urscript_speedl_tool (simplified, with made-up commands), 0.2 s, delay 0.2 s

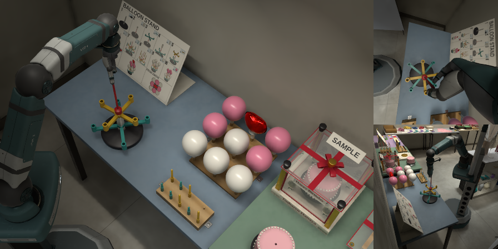R -267 1258 1095, 10 80 -59, -13 60 79, 9, tips 15 29 124, 16 64 125, 7 43 74. Base. Camera 1597, 1 82 58, 100 -1 0

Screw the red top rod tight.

speedl(in_tool([0.006, 0.000, 0.004, -0.01, -1.24, -1.64]), a=5)
rq_move(230)
set_thumb([0.000, 0.000, 0.000])
set_index([0.000, 0.000, 0.000])
set_middle([0.000, 0.000, 0.000])
set_base([0.000, 0.000, 0.00])
